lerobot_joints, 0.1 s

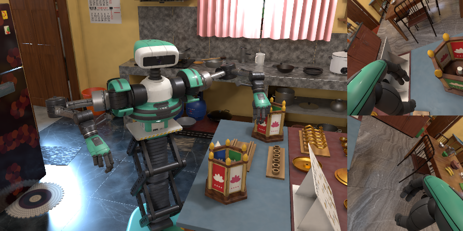R joints 102 104 -89 122 92 -63 3, 396 -400 331, 0 0 -100, 96 26 0, 34, tips 15 22 124, 24 71 125, 6 71 125, -10 40 66, -21 39 60. L joints 74 105 -59 119 104 -62 -5, 393 398 367, -1 -1 -100, -94 34 1, 40, tips 15 -19 124, 23 -74 126, 6 -75 126, -10 -40 67, -21 -39 60. Torso joints 315. Base. Camera 1491 -624 1031, -82 41 -40, 45 89 -2
{"right_j1.pos": 102.0, "right_j2.pos": 104.4, "right_j3.pos": -88.7, "right_j4.pos": 121.7, "right_j5.pos": 91.6, "right_j6.pos": -62.7, "right_j7.pos": 2.6, "right_grip.pos": 35, "right_thumb_x.pos": 15.4, "right_thumb_y.pos": 22.2, "right_thumb_z.pos": 124.1, "right_index_x.pos": 23.6, "right_index_y.pos": 70.9, "right_index_z.pos": 125.3, "right_middle_x.pos": 6.2, "right_middle_y.pos": 71.5, "right_middle_z.pos": 125.4, "right_ring_x.pos": -9.9, "right_ring_y.pos": 40.1, "right_ring_z.pos": 66.2, "right_little_x.pos": -21.2, "right_little_y.pos": 39.1, "right_little_z.pos": 59.8, "left_j1.pos": 74.4, "left_j2.pos": 104.9, "left_j3.pos": -59.0, "left_j4.pos": 118.8, "left_j5.pos": 103.8, "left_j6.pos": -62.3, "left_j7.pos": -4.6, "left_grip.pos": 42, "left_thumb_x.pos": 15.2, "left_thumb_y.pos": -19.2, "left_thumb_z.pos": 124.1, "left_index_x.pos": 23.3, "left_index_y.pos": -74.1, "left_index_z.pos": 125.6, "left_middle_x.pos": 6.0, "left_middle_y.pos": -74.5, "left_middle_z.pos": 125.5, "left_ring_x.pos": -9.9, "left_ring_y.pos": -40.1, "left_ring_z.pos": 66.6, "left_little_x.pos": -20.9, "left_little_y.pos": -39.1, "left_little_z.pos": 59.5, "t1.pos": 315.1, "forward.pos": 0.0, "left.pos": 0.0, "turn_left.pos": 0.0}

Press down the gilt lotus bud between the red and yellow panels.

{"right_j1.pos": 102.0, "right_j2.pos": 104.4, "right_j3.pos": -88.7, "right_j4.pos": 121.7, "right_j5.pos": 91.6, "right_j6.pos": -62.7, "right_j7.pos": 2.6, "right_grip.pos": 36, "right_thumb_x.pos": 15.4, "right_thumb_y.pos": 22.1, "right_thumb_z.pos": 124.1, "right_index_x.pos": 23.6, "right_index_y.pos": 70.8, "right_index_z.pos": 125.3, "right_middle_x.pos": 6.2, "right_middle_y.pos": 71.5, "right_middle_z.pos": 125.4, "right_ring_x.pos": -9.9, "right_ring_y.pos": 40.0, "right_ring_z.pos": 66.4, "right_little_x.pos": -20.5, "right_little_y.pos": 39.0, "right_little_z.pos": 59.2, "left_j1.pos": 72.0, "left_j2.pos": 107.0, "left_j3.pos": -61.6, "left_j4.pos": 121.7, "left_j5.pos": 99.0, "left_j6.pos": -56.8, "left_j7.pos": 0.6, "left_grip.pos": 42, "left_thumb_x.pos": 15.3, "left_thumb_y.pos": -19.2, "left_thumb_z.pos": 124.2, "left_index_x.pos": 23.4, "left_index_y.pos": -74.0, "left_index_z.pos": 125.6, "left_middle_x.pos": 5.4, "left_middle_y.pos": -74.7, "left_middle_z.pos": 125.8, "left_ring_x.pos": -9.9, "left_ring_y.pos": -40.1, "left_ring_z.pos": 66.7, "left_little_x.pos": -21.0, "left_little_y.pos": -38.4, "left_little_z.pos": 58.7, "t1.pos": 315.1, "forward.pos": 0.0, "left.pos": 0.0, "turn_left.pos": 0.0}
